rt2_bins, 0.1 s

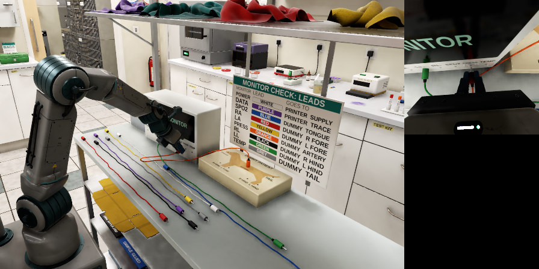R 560 53 914, 57 6 -82, 10 -99 0, 12. Base. Camera -20 -827 1437, 56 72 -40, 79 -61 1

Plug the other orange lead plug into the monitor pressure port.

0 130 128 128 128 126 128 255 128 128 128
